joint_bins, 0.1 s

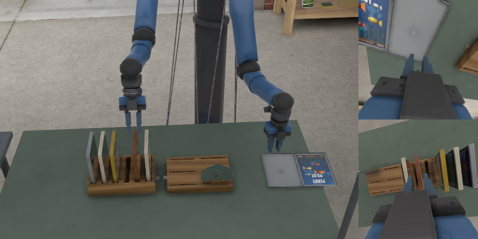R joints -24 52 55 3 -79 -6, 740 89 251, 41 24 -88, 50 -87 0, 27. L joints 44 19 87 3 -105 -5, 422 536 83, 4 -3 -100, 62 -78 5, 24. Torso joints 703. Base. Camera 1762 850 1303, -68 -38 -63, -47 88 -2

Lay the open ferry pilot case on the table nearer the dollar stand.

128 128 128 128 128 128 73 134 136 111 126 137 115 64 128 128 128 128
